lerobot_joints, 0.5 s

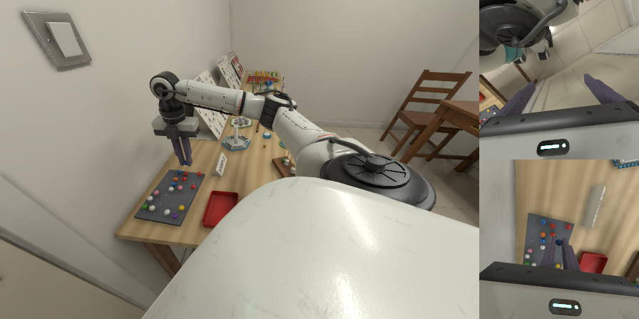R joints 79 56 -69 86 -97 102 93, 508 -368 105, 1 0 -100, -91 -42 -1, 16. L joints 20 116 29 136 -35 101 -126, 195 285 290, 0 0 -100, 0 100 0, 128. Torso joints 287. Base. Head -60 39. Camera 113 -74 487, 39 -67 -64, -87 -50 0
{"right_j1.pos": 79.3, "right_j2.pos": 56.1, "right_j3.pos": -68.5, "right_j4.pos": 85.7, "right_j5.pos": -97.1, "right_j6.pos": 101.6, "right_j7.pos": 92.9, "right_grip.pos": 13, "left_j1.pos": 20.5, "left_j2.pos": 116.4, "left_j3.pos": 28.9, "left_j4.pos": 136.3, "left_j5.pos": -35.1, "left_j6.pos": 101.0, "left_j7.pos": -125.8, "left_grip.pos": 100, "t1.pos": 287.3, "forward.pos": 0.0, "left.pos": 0.0, "turn_left.pos": 0.0, "pan.pos": -59.9, "tilt.pos": 39.4}

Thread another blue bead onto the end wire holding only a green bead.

{"right_j1.pos": 76.3, "right_j2.pos": 77.1, "right_j3.pos": -65.1, "right_j4.pos": 98.8, "right_j5.pos": -90.9, "right_j6.pos": 101.7, "right_j7.pos": 78.4, "right_grip.pos": 11, "left_j1.pos": 20.5, "left_j2.pos": 116.5, "left_j3.pos": 28.9, "left_j4.pos": 136.3, "left_j5.pos": -35.1, "left_j6.pos": 101.0, "left_j7.pos": -125.8, "left_grip.pos": 100, "t1.pos": 287.3, "forward.pos": 0.0, "left.pos": 0.0, "turn_left.pos": 0.0, "pan.pos": -59.9, "tilt.pos": 39.4}
